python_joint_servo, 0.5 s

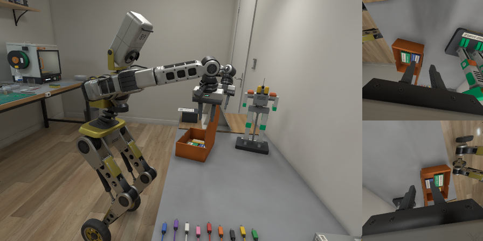R joints 107 22 -93 43 -70 100 -70, 585 -190 236, -2 20 -98, -100 -7 0, 37. L joints 105 24 -101 45 -53 89 -68, 589 159 202, -3 -42 -90, 100 0 -4, 36. Torso joints 312. Base. Camera 749 -970 488, -31 89 -33, 94 35 6
right.servo_j([1.870, 0.387, -1.623, 0.753, -1.224, 1.749, -1.223])
right.gripper.move(0.037)
left.servo_j([1.833, 0.427, -1.754, 0.788, -0.928, 1.562, -1.187])
left.gripper.move(0.036)
torso.move(0.312)
base.move(0.000, 0.000, 0.000)

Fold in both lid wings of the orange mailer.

right.servo_j([1.838, 0.331, -1.630, 0.660, -1.221, 1.750, -1.195])
left.servo_j([1.833, 0.429, -1.756, 0.793, -0.932, 1.555, -1.184])
